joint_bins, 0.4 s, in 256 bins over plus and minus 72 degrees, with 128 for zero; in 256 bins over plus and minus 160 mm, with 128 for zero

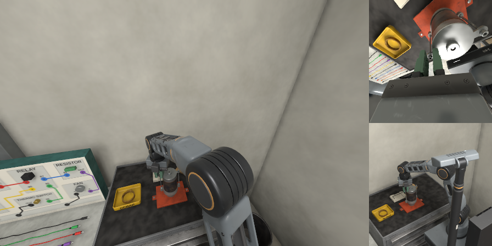R joints -20 15 99 0 66 -137, 470 153 178, -1 0 -100, -38 -92 0, 13. Torso joints 575. Base. Camera 29 144 673, 86 -23 -46, -25 -97 0

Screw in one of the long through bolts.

128 128 128 127 129 83 0 128 128 128 128
